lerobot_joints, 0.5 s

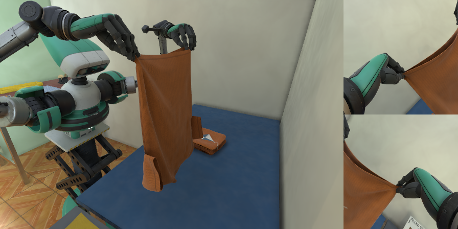R joints 149 58 -92 99 -90 49 -151, 569 -157 540, 61 28 -74, 67 32 67, 0, tips 16 42 125, 22 55 127, 3 45 125, -12 47 122, -27 49 109. L joints 107 44 -35 99 66 -76 23, 570 162 539, 61 -27 -75, -68 31 -66, 0, tips 15 -43 124, 22 -50 125, 5 -50 126, -12 -47 122, -28 -49 109. Torso joints 169. Base. Camera 886 -510 585, -45 79 -41, 87 50 1
{"right_j1.pos": 149.4, "right_j2.pos": 57.9, "right_j3.pos": -92.0, "right_j4.pos": 99.0, "right_j5.pos": -90.0, "right_j6.pos": 49.2, "right_j7.pos": -151.2, "right_grip.pos": 0, "right_thumb_x.pos": 15.9, "right_thumb_y.pos": 42.3, "right_thumb_z.pos": 125.0, "right_index_x.pos": 22.1, "right_index_y.pos": 54.6, "right_index_z.pos": 126.7, "right_middle_x.pos": 3.1, "right_middle_y.pos": 45.2, "right_middle_z.pos": 124.9, "right_ring_x.pos": -12.3, "right_ring_y.pos": 46.5, "right_ring_z.pos": 121.8, "right_little_x.pos": -27.4, "right_little_y.pos": 48.8, "right_little_z.pos": 108.9, "left_j1.pos": 107.0, "left_j2.pos": 43.9, "left_j3.pos": -35.2, "left_j4.pos": 99.1, "left_j5.pos": 65.8, "left_j6.pos": -76.2, "left_j7.pos": 22.9, "left_grip.pos": 0, "left_thumb_x.pos": 14.7, "left_thumb_y.pos": -43.0, "left_thumb_z.pos": 124.2, "left_index_x.pos": 22.1, "left_index_y.pos": -49.6, "left_index_z.pos": 125.4, "left_middle_x.pos": 4.8, "left_middle_y.pos": -50.3, "left_middle_z.pos": 125.7, "left_ring_x.pos": -12.3, "left_ring_y.pos": -47.3, "left_ring_z.pos": 122.0, "left_little_x.pos": -27.8, "left_little_y.pos": -49.2, "left_little_z.pos": 109.4, "t1.pos": 169.2, "forward.pos": 0.0, "left.pos": 0.0, "turn_left.pos": 0.0}

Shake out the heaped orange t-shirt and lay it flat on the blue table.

{"right_j1.pos": 146.4, "right_j2.pos": 56.4, "right_j3.pos": -91.8, "right_j4.pos": 96.3, "right_j5.pos": -92.7, "right_j6.pos": 44.5, "right_j7.pos": -151.5, "right_grip.pos": 0, "right_thumb_x.pos": 22.6, "right_thumb_y.pos": 88.4, "right_thumb_z.pos": 94.8, "right_index_x.pos": 18.2, "right_index_y.pos": 25.1, "right_index_z.pos": 111.4, "right_middle_x.pos": 5.5, "right_middle_y.pos": 33.2, "right_middle_z.pos": 117.4, "right_ring_x.pos": -12.3, "right_ring_y.pos": 47.3, "right_ring_z.pos": 121.8, "right_little_x.pos": -27.0, "right_little_y.pos": 49.2, "right_little_z.pos": 108.7, "left_j1.pos": 105.0, "left_j2.pos": 42.8, "left_j3.pos": -35.1, "left_j4.pos": 96.6, "left_j5.pos": 63.4, "left_j6.pos": -70.6, "left_j7.pos": 20.8, "left_grip.pos": 0, "left_thumb_x.pos": 22.0, "left_thumb_y.pos": -88.0, "left_thumb_z.pos": 94.5, "left_index_x.pos": 17.8, "left_index_y.pos": -22.8, "left_index_z.pos": 110.0, "left_middle_x.pos": 5.0, "left_middle_y.pos": -35.1, "left_middle_z.pos": 116.9, "left_ring_x.pos": -12.3, "left_ring_y.pos": -48.1, "left_ring_z.pos": 121.9, "left_little_x.pos": -27.8, "left_little_y.pos": -49.2, "left_little_z.pos": 109.4, "t1.pos": 170.9, "forward.pos": 0.0, "left.pos": 0.1, "turn_left.pos": 0.0}
